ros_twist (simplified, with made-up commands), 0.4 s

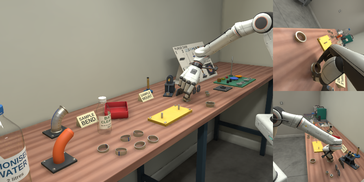R 548 -268 22, 29 -11 -95, 35 94 0, 26, tips 21 34 176, 22 99 178, 9 64 89, -14 61 80, -31 60 73. Base. Camera 713 1228 525, 10 -95 -29, -100 -9 -4

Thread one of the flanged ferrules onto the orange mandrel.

twist: {linear: {x: 0.000, y: 0.000, z: 0.000}, angular: {x: 0.00, y: 0.00, z: 0.00}}
gripper: {position: 0.037}
thumb: {thumb_x: 0.001, thumb_y: -0.024, thumb_z: 0.000}
index: {index_x: 0.000, index_y: 0.026, index_z: 0.000}
middle: {middle_x: 0.000, middle_y: -0.005, middle_z: 0.015}
ring: {ring_x: 0.002, ring_y: -0.002, ring_z: 0.004}
little: {little_x: 0.000, little_y: -0.006, little_z: 0.006}
cmd_vel: {linear: {x: 0.000, y: 0.000}, angular: {z: 0.000}}
